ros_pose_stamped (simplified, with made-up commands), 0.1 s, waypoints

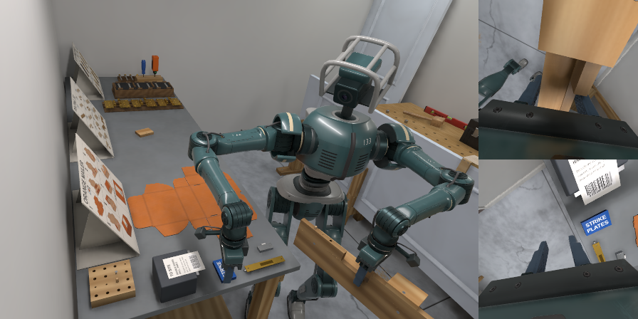R 470 -421 149, 0 -1 -100, -100 -8 0, 40. L 498 -27 180, 0 0 -100, 57 -82 0, 58. Base. Camera 1076 -538 889, -85 14 -52, 8 99 14
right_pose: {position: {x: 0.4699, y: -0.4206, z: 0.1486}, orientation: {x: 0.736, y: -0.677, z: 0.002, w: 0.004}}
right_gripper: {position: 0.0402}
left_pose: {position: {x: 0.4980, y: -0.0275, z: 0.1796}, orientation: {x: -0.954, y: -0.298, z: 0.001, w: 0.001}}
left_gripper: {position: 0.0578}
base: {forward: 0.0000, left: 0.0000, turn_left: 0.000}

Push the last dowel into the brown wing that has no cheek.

right_pose: {position: {x: 0.4687, y: -0.4201, z: 0.1486}, orientation: {x: 0.736, y: -0.677, z: 0.005, w: 0.004}}
left_pose: {position: {x: 0.4979, y: -0.0274, z: 0.1815}, orientation: {x: -0.953, y: -0.302, z: -0.001, w: -0.004}}
left_gripper: {position: 0.0178}
